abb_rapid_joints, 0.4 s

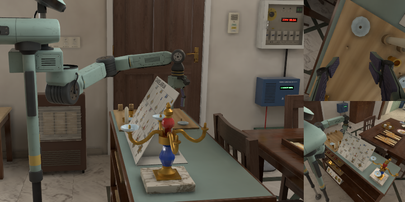R joints -55 101 84 77 81 99 47, 796 159 96, -1 0 -100, -94 -34 1, 70. Torso joints 617. Base. Camera 139 -1622 515, 28 94 -21, 96 -28 2
MoveAbsJ [-54.8,100.5,83.8,76.9,80.6,98.7,47.0], vmax, fine, tool0;
g_MoveTo 69.9;
Set_torso [617.3];
Set_base [0.0,0.0,0.0];

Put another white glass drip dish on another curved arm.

MoveAbsJ [-54.4,100.3,84.2,76.7,81.4,97.9,47.0], vmax, fine, tool0;
